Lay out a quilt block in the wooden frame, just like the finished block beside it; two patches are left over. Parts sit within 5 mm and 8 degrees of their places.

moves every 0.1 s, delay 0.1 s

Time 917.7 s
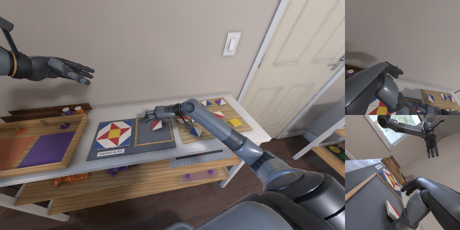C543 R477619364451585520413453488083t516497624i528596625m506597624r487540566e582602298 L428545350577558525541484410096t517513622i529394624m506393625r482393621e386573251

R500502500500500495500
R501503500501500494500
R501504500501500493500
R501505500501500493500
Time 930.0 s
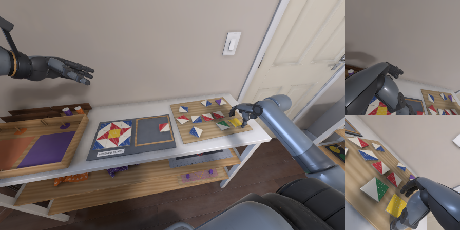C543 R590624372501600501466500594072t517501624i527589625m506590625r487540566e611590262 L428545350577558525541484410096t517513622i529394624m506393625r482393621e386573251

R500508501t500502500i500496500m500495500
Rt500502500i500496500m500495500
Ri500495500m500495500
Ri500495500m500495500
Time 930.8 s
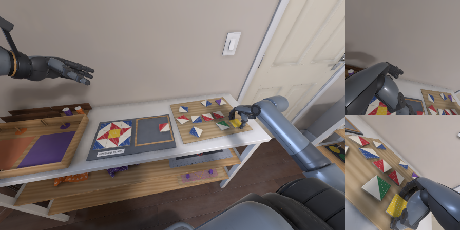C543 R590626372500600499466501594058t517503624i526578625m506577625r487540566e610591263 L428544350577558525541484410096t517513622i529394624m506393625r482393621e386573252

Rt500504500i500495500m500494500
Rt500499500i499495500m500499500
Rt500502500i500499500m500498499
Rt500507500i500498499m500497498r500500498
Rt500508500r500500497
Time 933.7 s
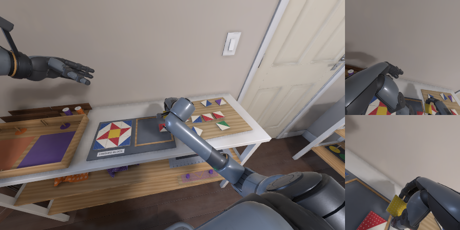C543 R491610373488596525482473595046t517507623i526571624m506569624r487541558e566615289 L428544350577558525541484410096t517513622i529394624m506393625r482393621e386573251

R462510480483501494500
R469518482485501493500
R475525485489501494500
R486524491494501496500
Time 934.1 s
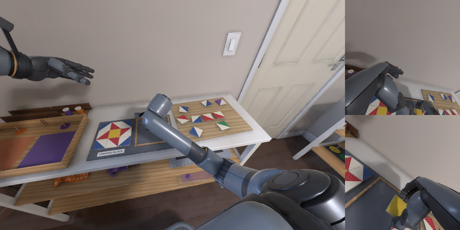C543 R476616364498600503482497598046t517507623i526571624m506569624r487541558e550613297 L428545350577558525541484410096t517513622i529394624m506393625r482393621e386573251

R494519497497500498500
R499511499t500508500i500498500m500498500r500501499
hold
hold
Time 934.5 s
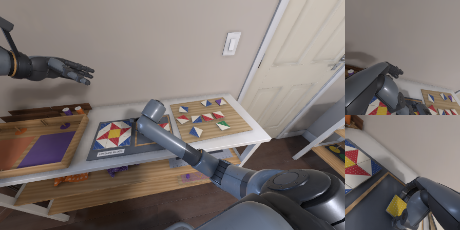C543 R474623362501600499482501598046t517508623i526571624m506569625r487542558e547613296 L428545350577558525541484410096t517513622i529394624m506393625r482393621e386573251

hold
hold
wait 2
R498501502500497501500
R496502503500495501500
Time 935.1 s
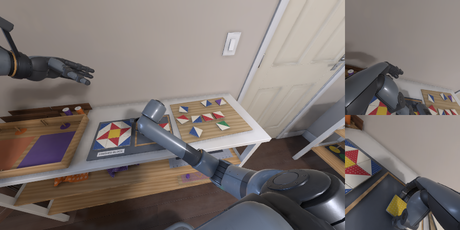C543 R474623362500600499482501598046t517508624i526571624m506570625r487542558e547613296 L428545350577558525541484410096t517513622i529394624m506393625r482393621e386573251

R497503503500496500500
R499505501
R501504500
R503503500
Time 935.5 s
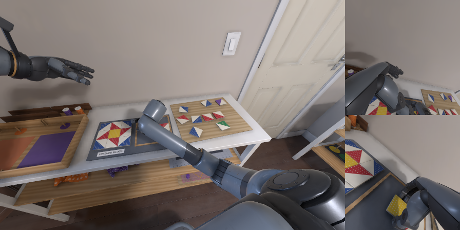C543 R473624363500600499477501597046t517508624i526571624m506570625r487542558e548613296 L428545350577558525541484410096t517513622i529394624m506393625r482393621e386573251

hold
hold
hold
R501501500t500503500i500498500m500498500
Rt500501500i500501500m500500501
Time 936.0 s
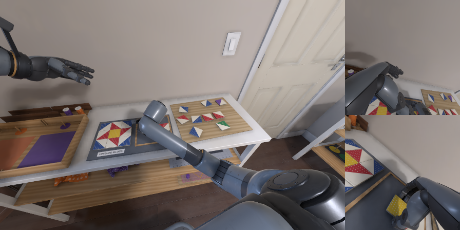C543 R473625363500600499477501597046t517508624i526571624m506569625r487542558e548613296 L428545350577558525541484410096t517513622i529394624m506393625r482393621e386573251

R501500500t500499500m500501500
Rt500498500i500502500m500502500
Rt500498500i500503500m500503500
R501499500t500497500i500503500m500503500
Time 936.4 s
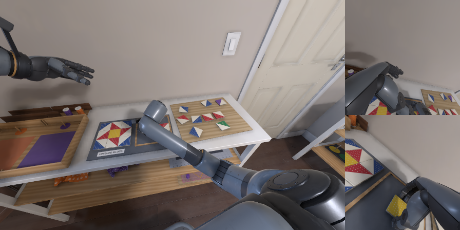C543 R473625363500600499477501597049t516506623i526572624m506571625r487542558e548613296 L428545350577558525541484410096t517513622i529394624m506393625r482393621e386573251

R501491501t500493500i501513500m500515500r500499503
R503482502t500489500i502517500m500522499r500498506
R511473507503500502500t500487499i502519500m500522499r500498507
R521469512507500504500t500493500m500513500r500499505
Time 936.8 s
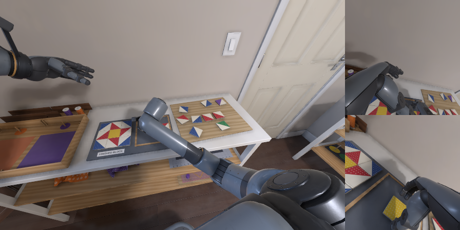C543 R474621363500600499477501597068t516499624i527584625m506584625r487541560e548613297 L428545350577558525541484410096t517513622i529394624m506393625r482393621e386573251

R532475516511500506500t501499500m500505500r500500503
R539484518515500507500t501504501i500502500r500500502e539504487
R544492518517501506500t500505500
R547497518517501505500t500503500
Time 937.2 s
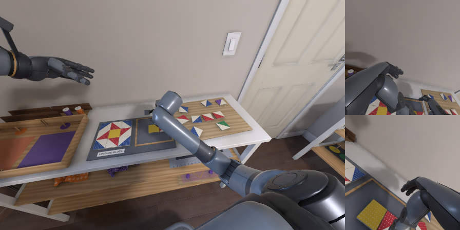C543 R486611371492599514478484596086t517494624i528596625m506597625r487540566e559613295 L428545350577558525541484410096t517513622i529394624m506393625r482393621e386573251

R548500516512500502500
R550500515507500498500
R552500513503501497500
R552500510501501496500
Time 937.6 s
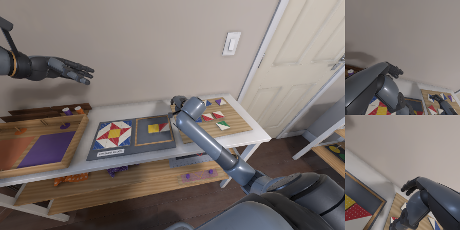C543 R507610379489594532479467592083t517497624i528596625m506597624r487540566e575613285 L428544350577558525541484410096t517513622i529394624m506393625r482393621e386573252

R553499507500502495500e530488488
R553499504499502494500
R553500501498501494500
R551502498497501495500
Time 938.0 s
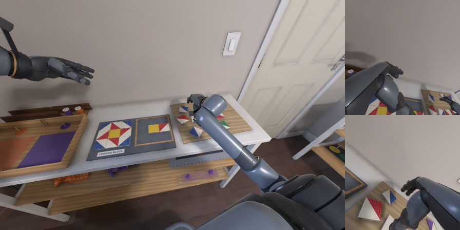C543 R531610382496595532478468592083t517497624i528596625m506597624r487540566e588609279 L428545350577558525541484410096t517513622i529394624m506393625r482393621e386573251

R548505497497501497500
R541509496498501498500
R528512496
R515513498
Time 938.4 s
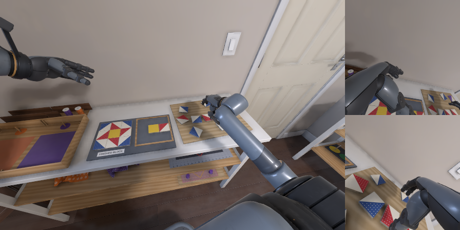C543 R551613381501596528478473594083t517497624i528596625m506597624r487540566e596605271 L428545350577558525541484410096t517513622i529394624m506393625r482393621e386573251

R506509499
hold
hold
R500500500
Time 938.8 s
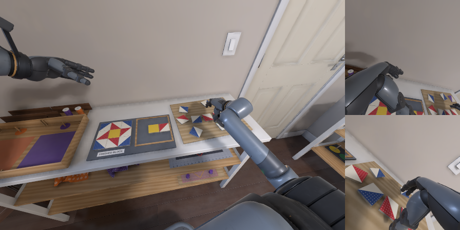C543 R555616380501596528478473594083t517497624i528596625m506597624r487540566e597605268 L428545350577558525541484410096t517513622i529394624m506393625r482393621e386573251

hold
hold
R497505503493500500500t500503500i500497500m500497500
R494509506486500501500t500505500i500495500m500495500
R494511508484500501500m500495500
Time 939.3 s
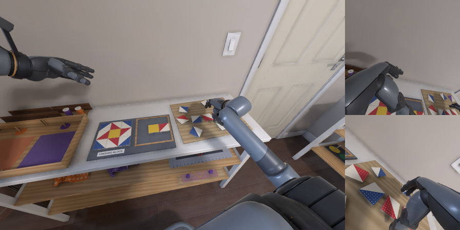C543 R555618381501598521478480595080t517498624i528595625m506595624r487540566e597604270 L428544351577558525541484410096t517513622i529394624m506393625r482393621e386573252

R495512507485499500500t500505500i500495500m500495500
R496512505488499500500t500505500i500495500m500495500
R497513504491500501500i500495500m500495500
R498511502t500504500i500495500m500495500
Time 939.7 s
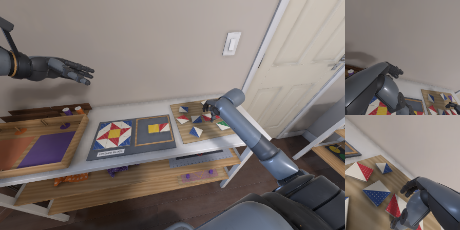C543 R553623382501600501477500597068t517504624i527589625m506589624r487540566e597601281 L428545350577558525541484410096t517513622i529394624m506393625r482393621e386573251

R499508500499500500500t500504500i500495500m500495500
R500504500t500504500i500495500m500495500
Rt500504500i500495500m500495500
Rt500504500i500495500m500495500
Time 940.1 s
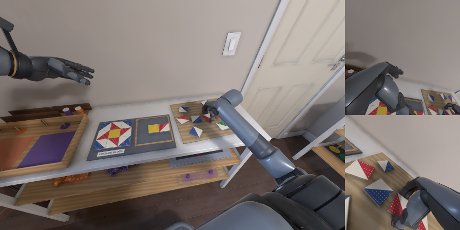C543 R552626383500600498477502597058t517508624i527583625m506583625r487540566e596601283 L428545350577558525541484410096t517513622i529394624m506393625r482393621e386573251

Rt500505500i500495500m500495500
Rt499500500i500495500m500495500
Rt500503500i500499500m500499500
Rt500507500i500498500m500498500r500500498
Rt500509500i500499500r500500497
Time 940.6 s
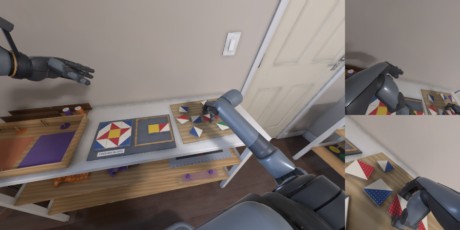C543 R552626383500600498477502597054t517508624i526578625m506579625r487540566e596601282 L428545350577558525541484410096t517513622i529394624m506393625r482393621e386573251

Rt500509500i500497500m500498500
Rm500497499r500500497
Ri500496499m500496499r500500497
hold
R500499500t501508499r500500497
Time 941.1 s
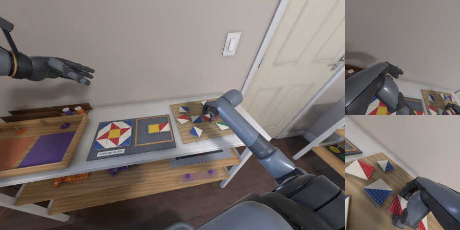C543 R552626383500600498477502597051t517510624i526578625m506578624r487540562e596601283 L428545350577558525541484410096t517513622i529394624m506393625r482393621e386573251

R499492500
R496482500501499500500
R488472499503494500500r500501499
R480468499506489500500
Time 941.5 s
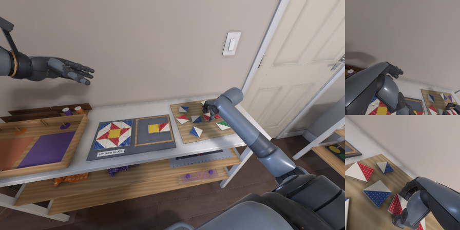C543 R552622383500600498477502597049t517512623i526578624m506578624r487540559e596600283 L428545350577558525541484410096t517513622i529394624m506393625r482393621e386573251

R474474498510487500500
R470482498513487500500
R469490497513487500500
R468495496513487500500t500506500i500495500m500495499r500501499
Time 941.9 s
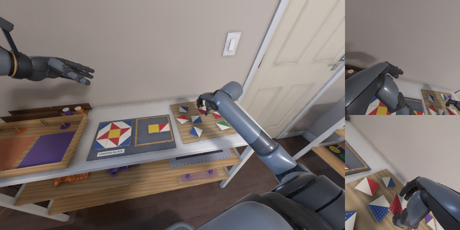C543 R541611383500599512460489591048t517513623i526577624m506578624r487541559e596599285 L428545350577558525541484410096t517513622i529394624m506393625r482393621e386573251

R467498495512487500500
R465500495511486500500
R463501494508484499500
R461501494505482499500
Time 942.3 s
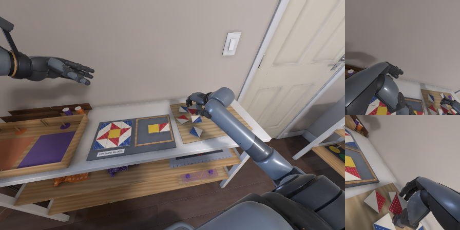C543 R526610382495595529442473577047t517512623i526576624m506576624r487542558e594602284 L428545350577558525541484410096t517513622i529394624m506393625r482393621e386573251

R460500493503482498500
R461500492502482497500
R462499490501482497500
R462499489501482497500
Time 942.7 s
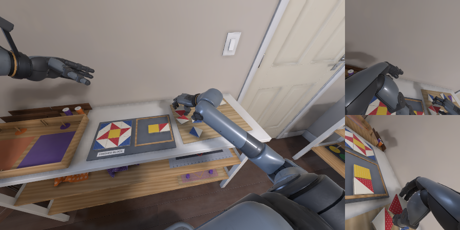C543 R509610379490594533423472557047t517513624i526576624m506576624r487542558e592600290 L428545350577558525541484410096t517513622i529394624m506393625r482393621e386573251

R462500488501482497500
R462500487501482497500
R462500485501482497500
R461499483501482496500
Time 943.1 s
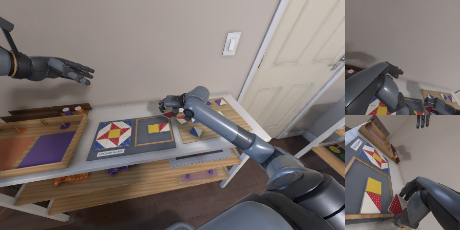C543 R492610373486594531409476533046t517513624i526575624m506576624r487542558e588596299 L428545350577558525541484410096t517513622i529394624m506393625r482393621e386573251

R462500482501483494500
R462501481501484492500
R462503480500485490500
R464507479500486488500
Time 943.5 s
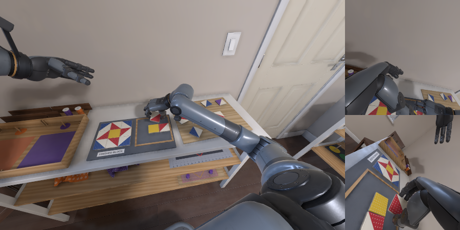C543 R475610365487595529402484507046t517513624i526575624m506576624r487542558e579593309 L428545350577558525541484410096t517513622i529394624m506393625r482393621e386573251

R468514481500488489500
R474520484501489491500
R485521490501492494500
R494518495500495497500
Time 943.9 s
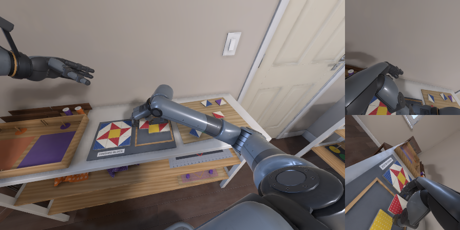C543 R462616357498596528401501488046t517513624i526575624m506576624r487542558e566591317 L428545350577558525541484410096t517513622i529394624m506393625r482393621e386573251

R498511498
hold
hold
hold
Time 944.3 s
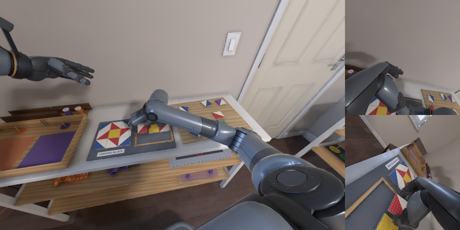C543 R460621356499596528401504483046t517513624i526575624m506576624r487542558e564591317 L428545350577558525541484410096t517513622i529394624m506393625r482393621e386573251

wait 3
R500502500
R499505501
R499506501
R500505501
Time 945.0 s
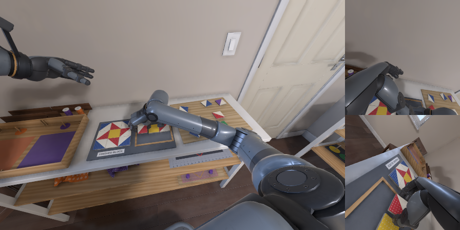C543 R460622356499596528401504483046t517513624i526575624m506576624r487542558e564592316 L428545350577558525541484410096t517513622i529394624m506393625r482393621e386573251

R500504500
hold
R500501500
hold
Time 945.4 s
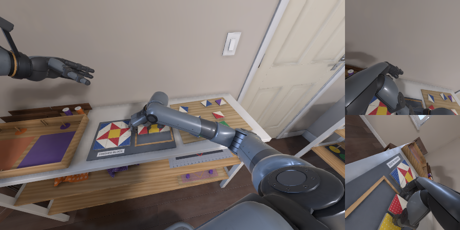C543 R460624356499596528401504483046t517513624i526575624m506576624r487542558e564592316 L428545350577558525541484410096t517513622i529394624m506393625r482393621e386573251

hold
Rt501505500i500498500m500499500
R500499500t500502500i500499500
Rt500499500i500501500m500501500
Rt500499500i500501500m500501500
Rt500498500i500502500m500502500
R500498500t500498500i500503500m500503500
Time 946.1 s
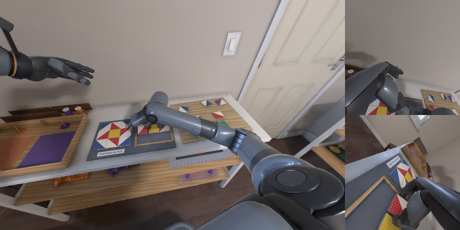C543 R460624356499596527401504483049t517511624i526577625m506577624r487542558e564592316 L428545350577558525541484410096t517513622i529394624m506393625r482393621e386573251

R501490500t500494500i501507500m500507500r500500501
R504481502t500490500i501512500m500512500r500499505e502497502
R514474508501499502500t500486500i502516500m500516500
R525471514501498505500t500490500r500499506
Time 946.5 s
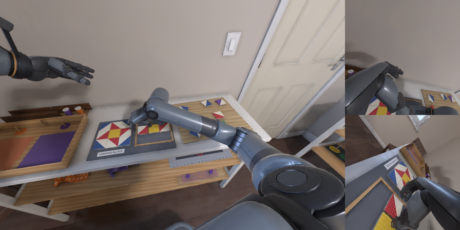C543 R461618357498596528401503483066t517504624i527586625m506587624r487541560e564591317 L428545350577558525541484410096t517513622i529394624m506393625r482393621e386573251

R537477519501498507500t500495500i501507500m500507500r500499505
R546486524501498508500
R550494525502498507500m500501500
R550498524502499504500
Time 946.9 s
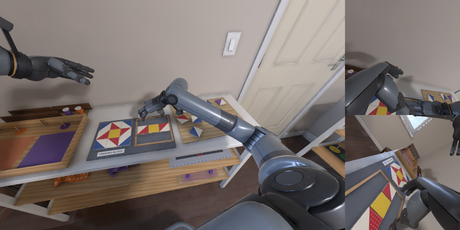C543 R475610365489595529402494480083t516496624i528596625m506596624r487540566e577588314 L428544350577558525541484410096t517513622i529394624m506393625r482393621e386573251

R550499522502500500500
R550500521502500497500
R550500519502499496500
R551500518502500495500
